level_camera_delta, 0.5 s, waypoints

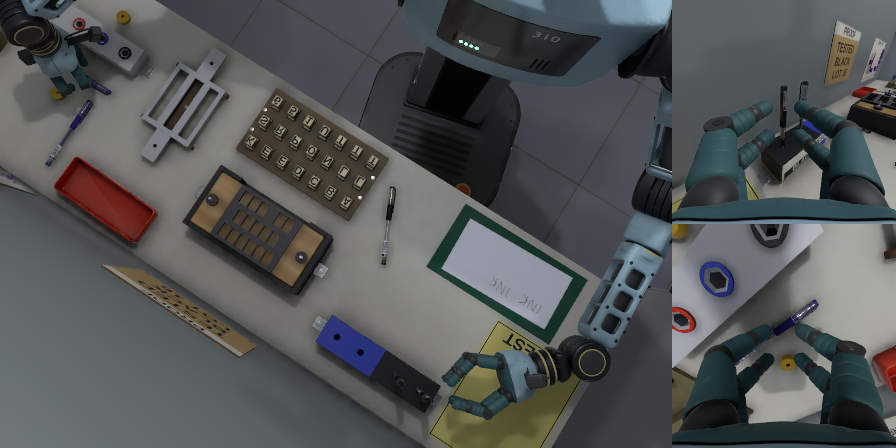R -504 1142 419, -3 100 -5, 34 -4 -94, 23, tips 19 -20 131, 19 20 131, -19 20 131, -19 -19 131. L 190 1057 -156, -97 -1 -24, -24 -2 97, 21, tips 19 18 131, 19 -19 131, -19 -18 131, -19 19 131. Base. Camera 1186, -1 99 11, 100 1 0

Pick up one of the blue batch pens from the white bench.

R518499493503604494500t500500500i500500500m500500500r500501500 L500500500500500500499t500500500i500500500m500500500r500500500 B500500500
